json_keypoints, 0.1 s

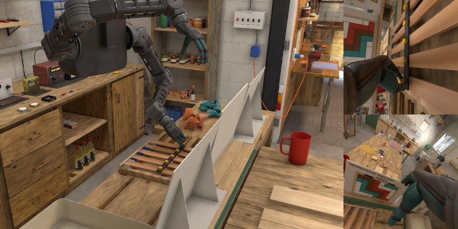R 592 9 590, 0 0 -100, 100 0 0, 96, tips 15 -12 123, 21 106 124, 4 106 125, -13 107 122. L 398 207 81, 23 58 -78, -90 43 5, 4, tips 16 -34 124, 16 -61 125, 7 -45 63, -10 -43 56. Base. Camera 1385 -1105 866, -59 73 -35, 77 63 2
{"right": {"points": [592.2, 9.3, 710.4, 534.2, 9.3, 590.3, 650.2, 9.4, 590.4], "thumb": [15.0, -12.0, 123.1], "index": [21.1, 105.6, 124.2], "middle": [4.0, 106.3, 125.3], "ring": [-12.5, 106.7, 121.6]}, "left": {"points": [369.6, 138.2, 174.8, 386.8, 212.7, 81.5, 408.6, 202.2, 80.3], "thumb": [15.8, -33.5, 124.0], "index": [15.7, -60.8, 125.3], "middle": [6.6, -44.8, 63.1], "ring": [-9.9, -43.2, 56.2]}, "base": [0.0, 0.0, 0.000]}

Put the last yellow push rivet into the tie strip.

{"right": {"points": [592.1, 9.3, 710.3, 534.1, 9.3, 590.3, 650.1, 9.3, 590.3]}, "left": {"points": [368.9, 138.5, 174.8, 387.7, 212.2, 81.4, 405.7, 203.6, 80.4], "thumb": [15.9, -34.5, 123.5], "index": [15.7, -59.8, 124.8], "middle": [6.6, -44.8, 63.0], "ring": [-9.9, -42.8, 56.6]}, "base": [0.1, -0.2, 0.000]}
